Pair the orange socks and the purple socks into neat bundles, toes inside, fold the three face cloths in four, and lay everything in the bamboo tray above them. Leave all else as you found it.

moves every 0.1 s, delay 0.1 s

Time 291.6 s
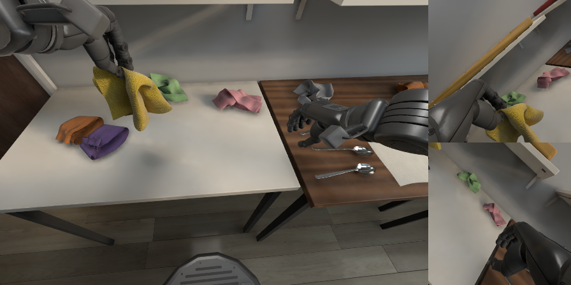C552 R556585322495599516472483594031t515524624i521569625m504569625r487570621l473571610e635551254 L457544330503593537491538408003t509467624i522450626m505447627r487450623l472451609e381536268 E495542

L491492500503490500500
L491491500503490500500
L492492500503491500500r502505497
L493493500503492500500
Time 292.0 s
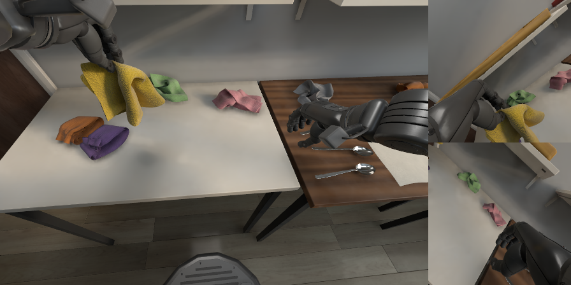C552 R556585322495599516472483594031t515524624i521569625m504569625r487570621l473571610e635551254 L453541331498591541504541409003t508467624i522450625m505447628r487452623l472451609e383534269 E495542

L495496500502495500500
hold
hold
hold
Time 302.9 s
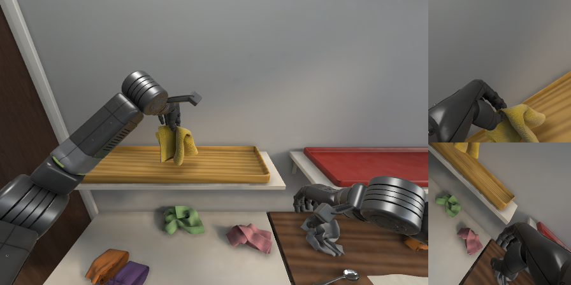C525 R563598337496598517480483596031t515524624i521569625m504569625r487570621l473571610e633572260 L469550392500591542500542409003t508467624i522451625m505447628r487451622l472451609e418559309 E500525

L506503530
L505505527
L504506523
L502508519
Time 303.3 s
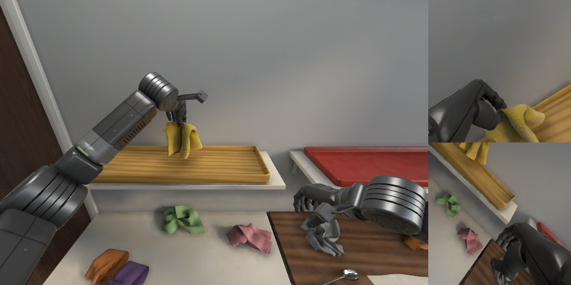C525 R563598337496598517480482596031t515524624i521569625m504569625r487570621l473571610e633572260 L472552404500591542500542409003t508467624i522451625m505447628r487451622l472451609e426558311 E500525

L501512515
L500516511
L500517508
L499511504
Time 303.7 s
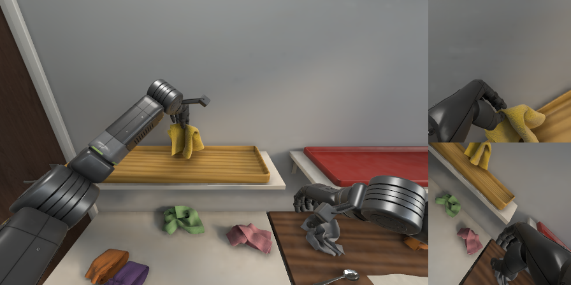C525 R563598337496598517480482596031t515524624i521569625m504569625r487570621l473571610e633572260 L473557410500591542500542409003t508467624i522451625m505447628r487451622l472451609e429560312 E500525

hold
hold
hold
hold
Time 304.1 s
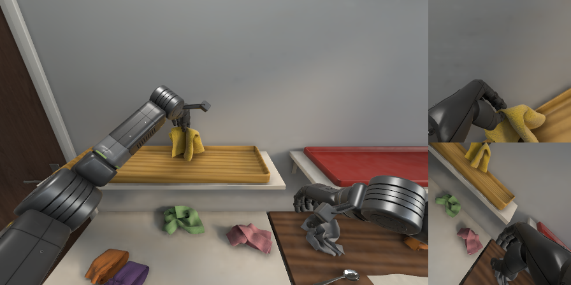C525 R563598337496598517480482596031t515524624i521569625m504569625r487570621l473571610e633572260 L473559411500591542500542409003t508467624i522451625m505447628r487451622l472451609e429561312 E500525

hold
L498499499
hold
hold
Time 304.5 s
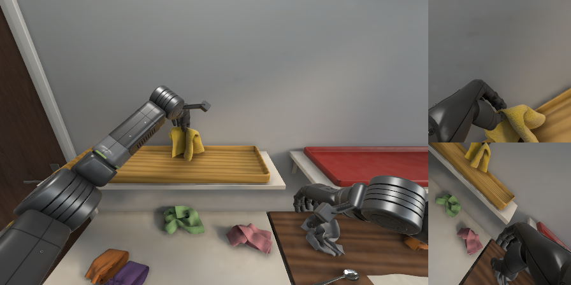C525 R563598337496598517480482596031t515524624i521569625m504569625r487570621l473571610e633572260 L473559411500591542500542409003t508467624i522451625m505447628r487451622l472451609e429561312 E500525

hold
hold
hold
hold
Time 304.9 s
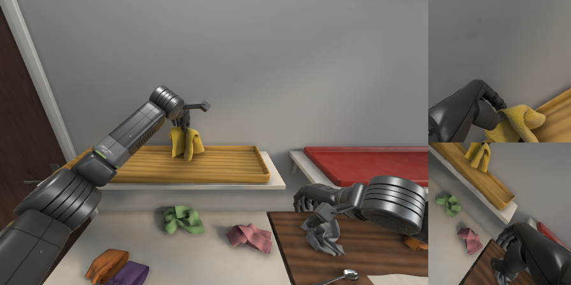C525 R563598337496598517480482596031t515524624i521569625m504569625r487570621l473571610e633572260 L473559411500591542500542409003t508467624i522451625m505447628r487451622l472451609e429561312 E500525

hold
hold
L497500496
L496501493
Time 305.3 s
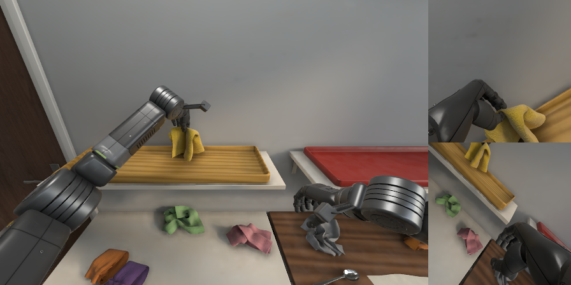C525 R563598337496598517480482596031t515524624i521569625m504569625r487570621l473571610e633572260 L473559411500591542500542409003t508467624i522451625m505447628r487451622l472451609e428561312 E500525

L495502491
L495503491
L494504490
L494504490
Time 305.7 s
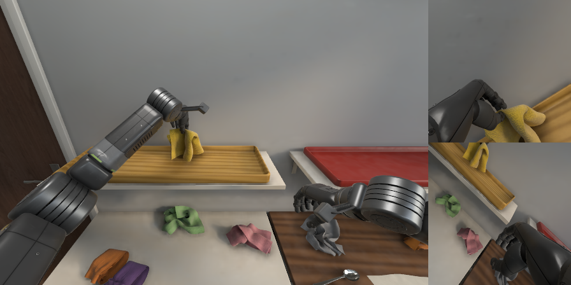C525 R563598337496598517480482596031t515524624i521569625m504569625r487570621l473571610e633572260 L471561409500590543500543410003t508467624i522451625m505447628r487451622l472451609e425563311 E500525

L494504489501500500500
L493504489e486504496
L493504488e487504496
L493504488
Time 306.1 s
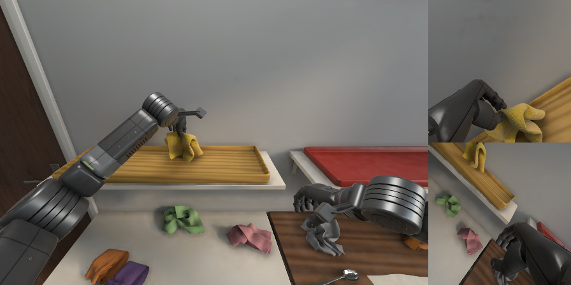C525 R563598337496598517480482596031t515524624i521569625m504569625r487570621l473571610e633572260 L469563405500590543500543410003t508467624i522450625m505447628r487451622l472451609e419566309 E500525

L494505488501500500500
L494505489
L495503490
L494503491
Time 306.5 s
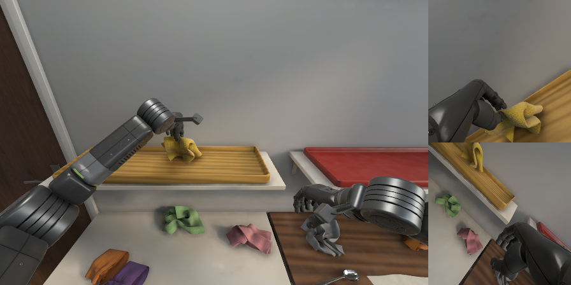C525 R563598337496598517480482596031t515524624i521569625m504569625r487570621l473571610e633572260 L467565401500590544500544410003t508467624i522450625m505447628r487451622l472451609e416569308 E500525

L495503492501500500500
L496502492
hold
L498499497
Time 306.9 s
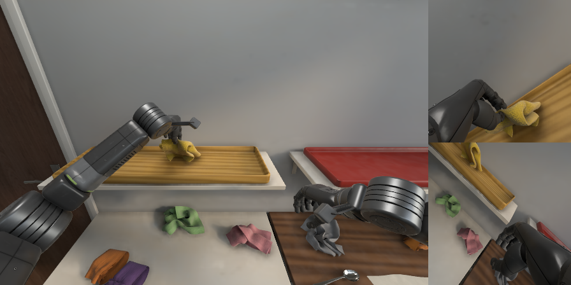C525 R563598337496598517480483596031t515524624i521569625m504569625r487570621l473571610e633572260 L466567398500589545500545411003t508467624i522450625m505447628r487451622l472451609e413571307 E500525

hold
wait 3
L498499496
L497500493501500500500
L496500489
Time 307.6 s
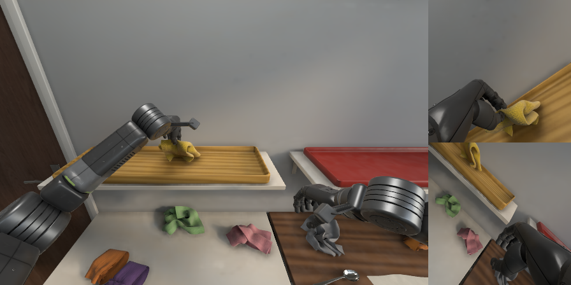C525 R563598337496598517480482596031t515524624i521569625m504569625r487570621l473571610e633572260 L466567397500589545500545411003t508467624i522450625m505447628r487451622l472451609e412571306 E500525

L495500488502500500500
L495500487
L495500487
L495500486501499500500
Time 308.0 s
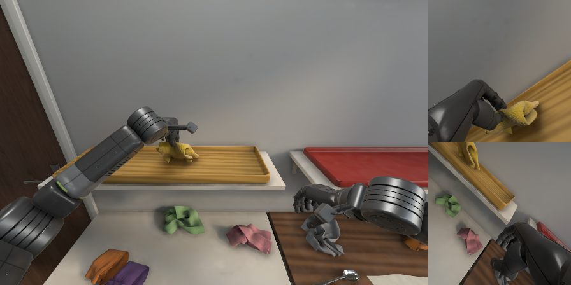C525 R563598337496598517480482596031t515524624i521569625m504569625r487570621l473571610e633572260 L464567393500588547499547412003t508467624i522451625m505447628r487451622l472451609e409573304 E500525

L495500486
L495501485502500500500
L495500486
L496501487
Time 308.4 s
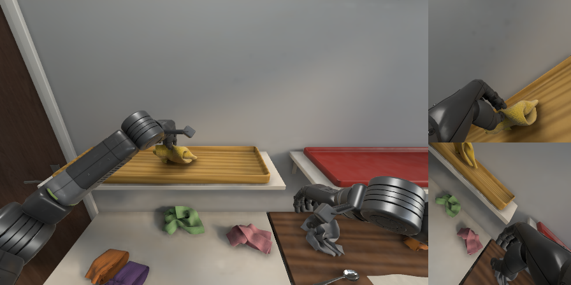C525 R563598337496598517480483596031t515524624i521569625m504569625r487570621l473571610e633572260 L463568388500587548500548413003t508467624i522451625m505447628r487451622l472451609e405575302 E500525

L496500488501500499500
L496500489
L497499490501500500500e493499496
hold
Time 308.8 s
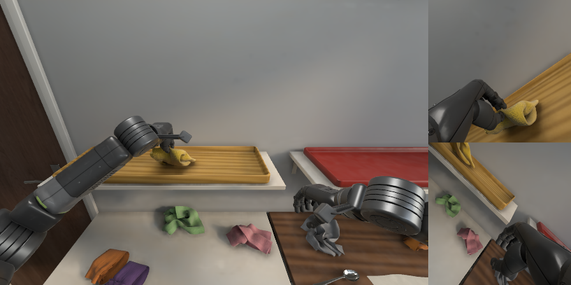C525 R563598337496598517480482596031t515524624i521569625m504569625r487570621l473571610e633572260 L462568384500587549500549413003t508467624i522451625m505447628r487451622l472451609e402576300 E500525

L498499497
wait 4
L500499499
hold
hold
